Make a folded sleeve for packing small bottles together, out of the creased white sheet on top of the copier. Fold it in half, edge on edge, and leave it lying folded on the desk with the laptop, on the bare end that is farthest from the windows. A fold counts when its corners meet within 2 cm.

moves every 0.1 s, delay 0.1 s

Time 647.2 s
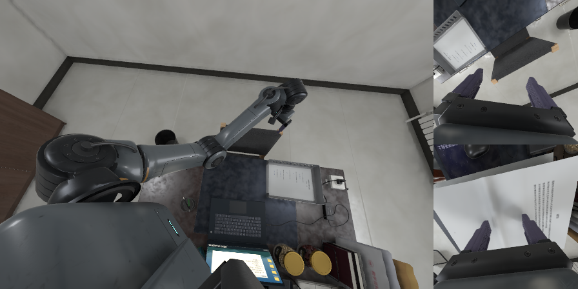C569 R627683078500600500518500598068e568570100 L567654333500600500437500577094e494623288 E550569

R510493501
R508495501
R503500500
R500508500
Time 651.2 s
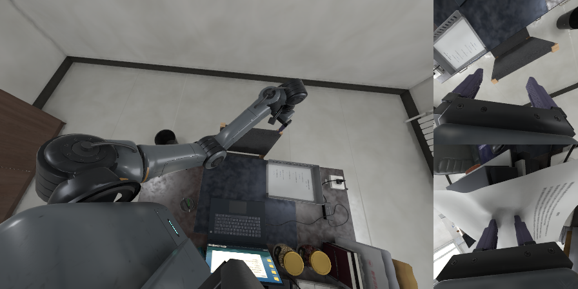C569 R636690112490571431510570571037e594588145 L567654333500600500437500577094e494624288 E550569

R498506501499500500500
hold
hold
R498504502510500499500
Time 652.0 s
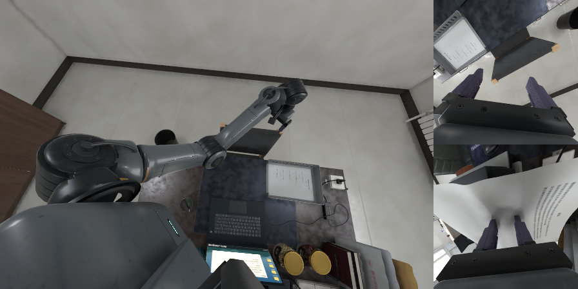C569 R636689113492585448512553584037e591580131 L567654333500600500437500577094e494624288 E550569

R499501503521500497500
R499501502520500497500
R499501502520499497500
R499501502520499498500
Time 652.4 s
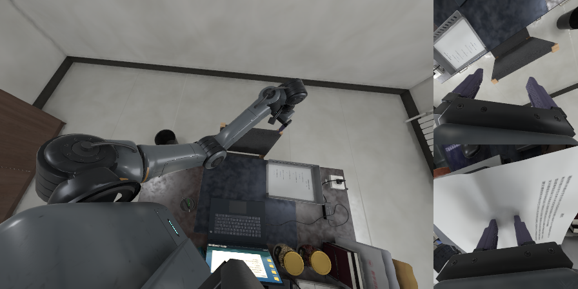C569 R636688113496596474514526596036e583575116 L567654333500600500437500577094e494624288 E550569

R499501502520500498500
R499501502520500497500
R499501502518499497500
R499501502512499498500
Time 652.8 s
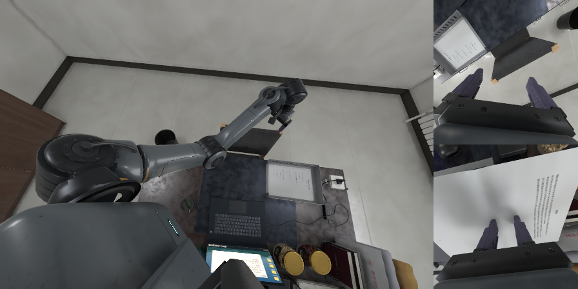C569 R636687113500600500514500599036e576572108 L567654333500600500437500577094e494623288 E550569

hold
hold
R499501501500500500500
hold
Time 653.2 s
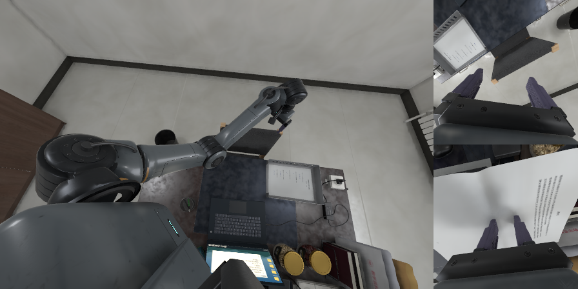C569 R636686113500600504514496599036e575572107 L567654333500600500437500577094e494623288 E550569

hold
hold
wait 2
R500502501502500500500
R500503500503500500500
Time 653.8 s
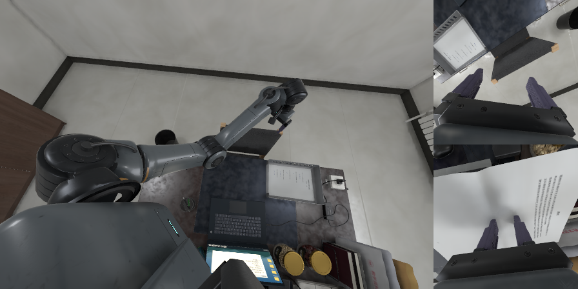C569 R636686113500600505514495599036e575572107 L567654333500600500437500577094e494623288 E550569

R499504497
R499504493
R497504486
R496504479
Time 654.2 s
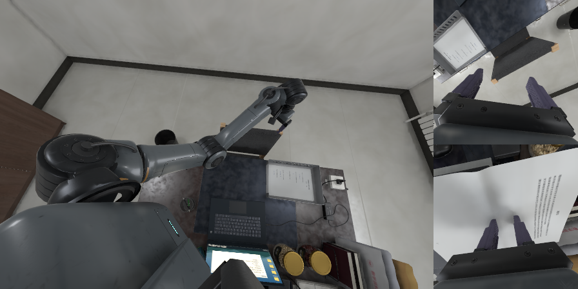C569 R636686111501600506514494599035e575572106 L567654333500600500437500577094e494624288 E550569

R494504473
R494504469
R493505464499500500500
R493505461497500500500
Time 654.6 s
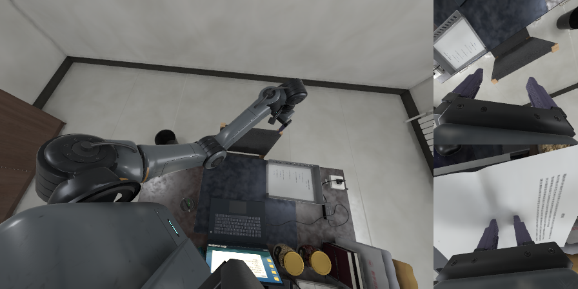C569 R634686098501600505514495599035e573572105 L567654333500600500437500577094e494624288 E550569

R492505462497500500500
R493505465497500500500
R494505472497500500500
R496505481
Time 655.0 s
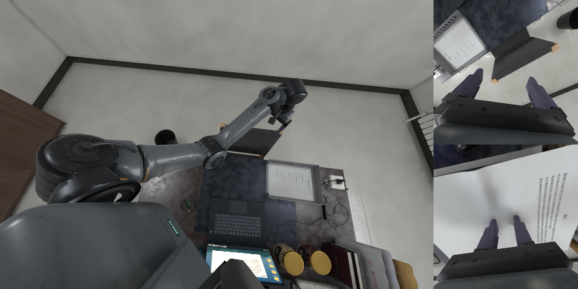C569 R632687084500600500514500599035e573572105 L567654333500600500437500577094e494624288 E550569

R497504490
hold
hold
hold
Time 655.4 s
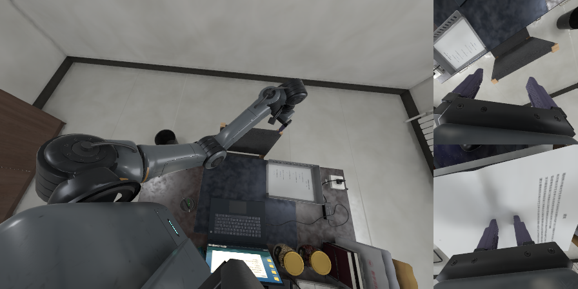C569 R632687081500600500514500599035e573573105 L567654333500600500437500577094e494624288 E550569

R497494499500500500507
R496483499500500500540
R497477496500500500540
R497478495500500500540
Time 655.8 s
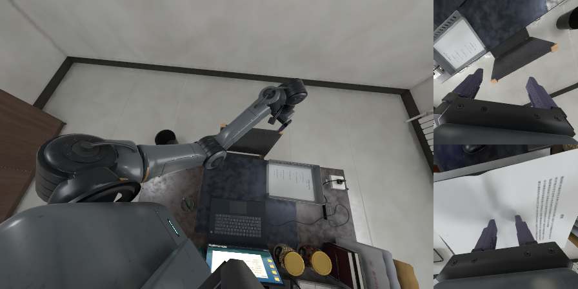C569 R631680080500600500514500599055e570570102 L567654333500600500437500577094e494623288 E550569

R497487496500500500539
hold
hold
hold
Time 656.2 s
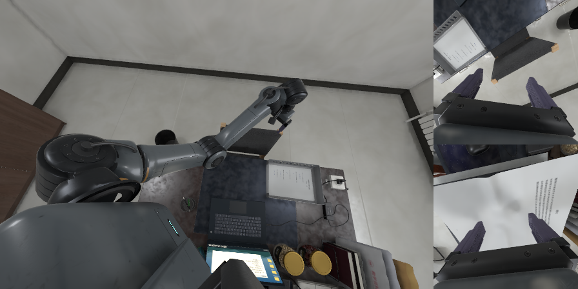C569 R630677079500600500514500599094e568568100 L567654333500600500437500577094e494623288 E550569

R500500500
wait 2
R505512500
R508523500
R506523501
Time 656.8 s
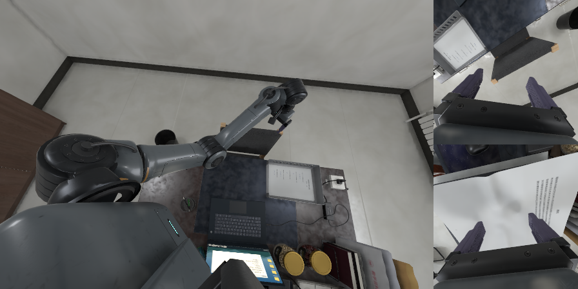C569 R631681079500600500514500599094e572571104 L567654333500600500437500577094e494623288 E550569

R502516499500500500500
R500510499
R500507500
R500505501
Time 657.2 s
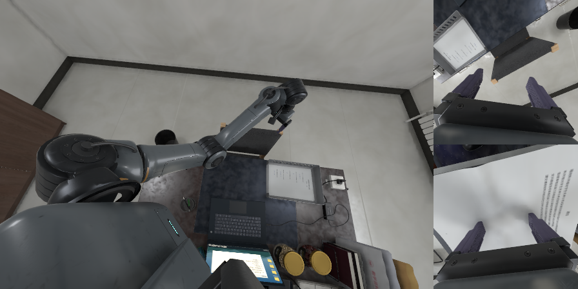C569 R632687079500600500515500599094e574574106 L567654333500600500437500577094e494623288 E550569

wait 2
R499505502500500500490
R499505502500500500490
R499505501500500500490
hold
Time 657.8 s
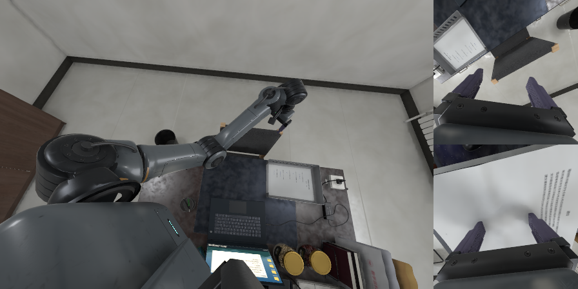C569 R632687079499600500515500599094e574574106 L567654333500600500437500577094e494624288 E550569

R499505502500500500490
R499505502500499500490
R499505502500499500490
R499505503500500500490
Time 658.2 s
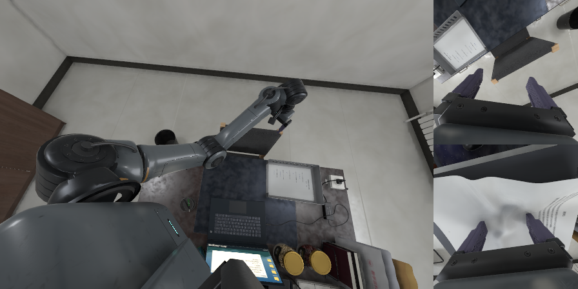C569 R633687079500600500515500599076e574574106 L567654333500600500437500577094e494624288 E550569

R498505502500500500494
hold
hold
hold
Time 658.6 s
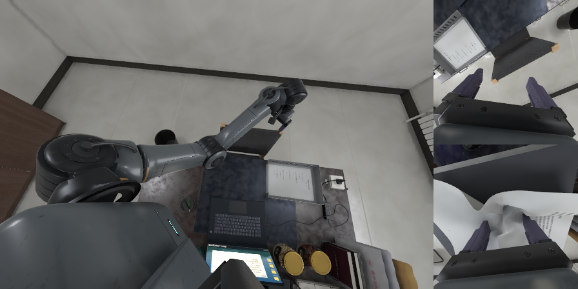C569 R633687079500600500515500599070e574574106 L567654333500600500437500577094e494624288 E550569

R498505502500500500490
R498505502500500500490
R499505502500500500490
R499505503500499500490
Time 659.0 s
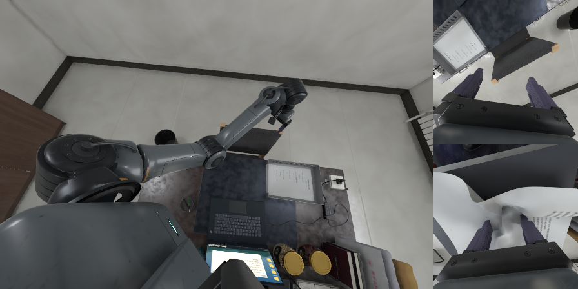C569 R633687079500600500515500599055e574574106 L567654333500600500437500577094e494623288 E550569

R498505503500499500492
hold
hold
hold
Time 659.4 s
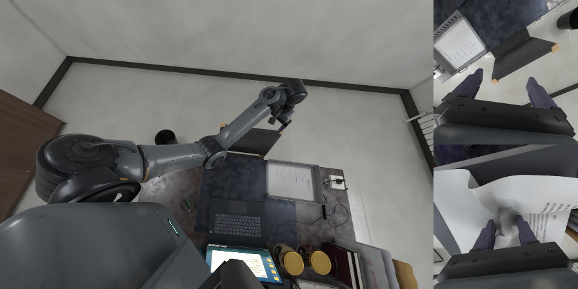C569 R633687079500600500515500599046e574574106 L567654333500600500437500577094e494623288 E550569

hold
hold
R499501501
hold
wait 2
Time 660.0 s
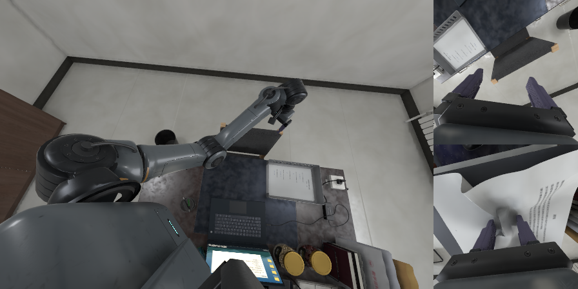C569 R632687079500600500514500599045e574574106 L567654333500600500437500577094e494623288 E550569

R500500500
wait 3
R500501500500500500540
R500501500500500500540
R500500500500500500540
R500500501500500500540
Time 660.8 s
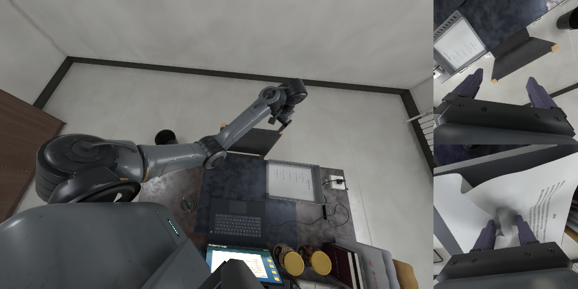C569 R633687079500600500514500599059e574574106 L567654333500600500437500577094e494623288 E550569

R500500500500500500535
hold
hold
hold
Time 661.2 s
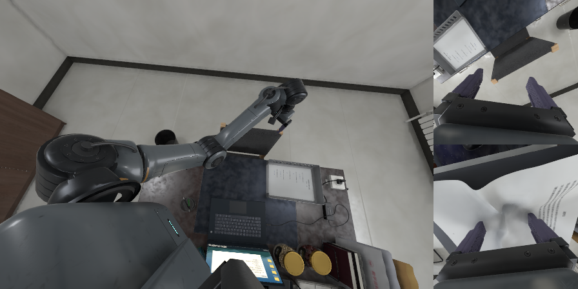C569 R633686079500600500514500599094e574574106 L567654333500600500437500577094e494623288 E550569

hold
hold
R499491501
R499480502
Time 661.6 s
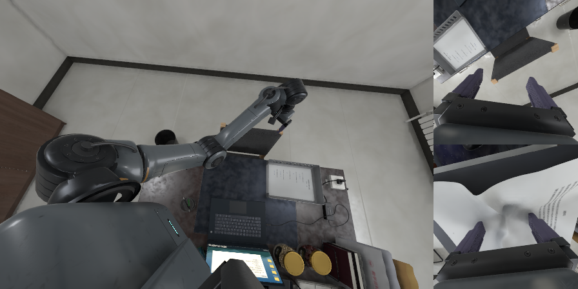C569 R632685079500600500514500599094e574573105 L567654333500600500437500577094e494624288 E550569

R496468501
R491460501
R483457500
R475461500
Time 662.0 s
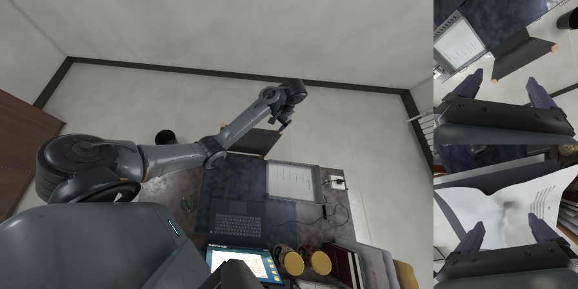C569 R628669080500600500514500599094e563565097 L567654333500600500437500577094e494624288 E550569

R470470501
R471480502
R482490501
hold
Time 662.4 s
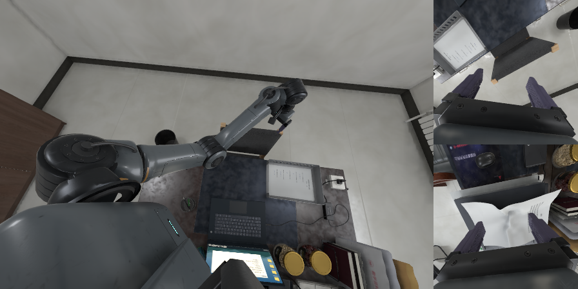C569 R617659080500600499514501599094e550559090 L567654333500600500437500577094e494623288 E550569

R500500501
hold
R502502500500501500500
R513507498
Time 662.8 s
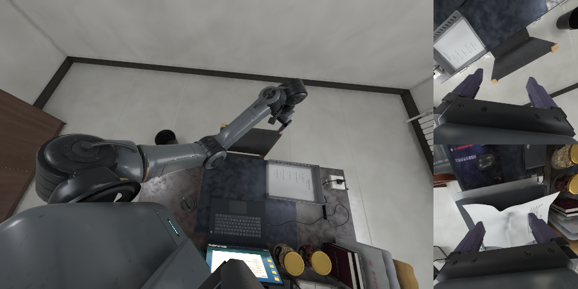C569 R618659080500600500515500599094e551560090 L567654333500600500437500577094e494623288 E550569

R526512497
R530515496
R528516496
R522517497
